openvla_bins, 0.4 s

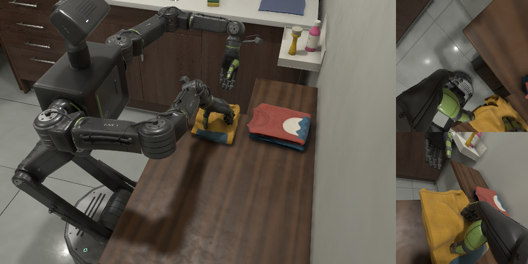R 69 -39 1349, 0 72 69, 87 -34 36, 74, tips 14 0 124, 21 90 125, 4 88 125, -12 85 122, -27 86 109. L 131 -208 1505, -27 91 -31, -12 -35 -93, 80, tips 15 1 125, 21 -94 126, 4 -94 125, -12 -95 121, -27 -93 108. Base. Camera 933, 1 -72 -70

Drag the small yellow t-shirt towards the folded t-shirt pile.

132 117 139 128 128 128 187 128 129 128 128 128 128 128 127 128 128 128 128 128 128 128 127 134 133 113 120 127 214 128 128 128 128 128 128 128 128 128 128 128 128 128 128 128 128 128 128
